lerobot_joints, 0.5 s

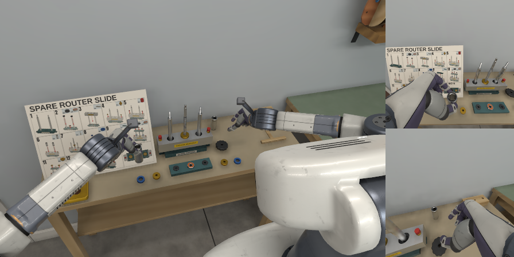R joints 86 43 -104 90 -141 46 -60, 706 -189 132, 32 46 -83, 82 -57 0, 28, tips 15 17 124, 15 76 125, 6 43 74, -10 40 66, -21 39 59. L joints 69 64 -70 117 54 -55 88, 580 203 226, 17 -54 -83, -96 -29 0, 13, tips 15 -27 124, 15 -64 125, 7 -45 63, -10 -42 56, -22 -42 51. Torso joints 683. Base. Camera -32 203 890, 69 -21 -70, -26 -97 4
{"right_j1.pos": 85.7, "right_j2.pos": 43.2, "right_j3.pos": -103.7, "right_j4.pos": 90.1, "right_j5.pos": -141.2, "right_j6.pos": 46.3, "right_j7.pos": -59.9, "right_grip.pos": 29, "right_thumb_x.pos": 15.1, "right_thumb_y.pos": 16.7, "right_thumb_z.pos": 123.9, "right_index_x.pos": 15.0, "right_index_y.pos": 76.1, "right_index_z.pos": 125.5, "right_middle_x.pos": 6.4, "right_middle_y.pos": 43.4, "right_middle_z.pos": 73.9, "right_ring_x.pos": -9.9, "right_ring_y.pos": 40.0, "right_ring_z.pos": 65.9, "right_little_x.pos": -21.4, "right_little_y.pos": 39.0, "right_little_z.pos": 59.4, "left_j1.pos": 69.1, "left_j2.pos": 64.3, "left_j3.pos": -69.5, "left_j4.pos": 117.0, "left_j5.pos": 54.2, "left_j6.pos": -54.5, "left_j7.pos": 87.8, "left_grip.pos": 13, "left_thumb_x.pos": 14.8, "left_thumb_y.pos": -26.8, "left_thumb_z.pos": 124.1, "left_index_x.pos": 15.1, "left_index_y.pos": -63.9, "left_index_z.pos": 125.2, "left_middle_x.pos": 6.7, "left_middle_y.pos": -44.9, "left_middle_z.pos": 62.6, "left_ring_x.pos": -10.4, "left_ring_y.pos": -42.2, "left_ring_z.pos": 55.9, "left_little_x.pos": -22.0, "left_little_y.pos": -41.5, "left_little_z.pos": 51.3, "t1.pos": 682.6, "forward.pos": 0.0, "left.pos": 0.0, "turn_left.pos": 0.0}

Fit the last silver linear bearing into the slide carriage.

{"right_j1.pos": 83.1, "right_j2.pos": 28.4, "right_j3.pos": -104.9, "right_j4.pos": 60.8, "right_j5.pos": -128.6, "right_j6.pos": 34.3, "right_j7.pos": -73.3, "right_grip.pos": 30, "right_thumb_x.pos": 15.1, "right_thumb_y.pos": 16.7, "right_thumb_z.pos": 123.9, "right_index_x.pos": 14.9, "right_index_y.pos": 76.5, "right_index_z.pos": 125.5, "right_middle_x.pos": 6.4, "right_middle_y.pos": 43.4, "right_middle_z.pos": 74.0, "right_ring_x.pos": -10.0, "right_ring_y.pos": 40.0, "right_ring_z.pos": 65.7, "right_little_x.pos": -20.7, "right_little_y.pos": 39.1, "right_little_z.pos": 58.9, "left_j1.pos": 68.9, "left_j2.pos": 64.4, "left_j3.pos": -69.6, "left_j4.pos": 117.1, "left_j5.pos": 53.9, "left_j6.pos": -54.2, "left_j7.pos": 87.9, "left_grip.pos": 0, "left_thumb_x.pos": 16.0, "left_thumb_y.pos": -40.5, "left_thumb_z.pos": 120.9, "left_index_x.pos": 17.1, "left_index_y.pos": -49.8, "left_index_z.pos": 120.8, "left_middle_x.pos": 6.7, "left_middle_y.pos": -44.9, "left_middle_z.pos": 62.5, "left_ring_x.pos": -10.6, "left_ring_y.pos": -42.5, "left_ring_z.pos": 55.6, "left_little_x.pos": -21.3, "left_little_y.pos": -40.7, "left_little_z.pos": 51.5, "t1.pos": 685.2, "forward.pos": 0.0, "left.pos": -0.2, "turn_left.pos": 0.0}
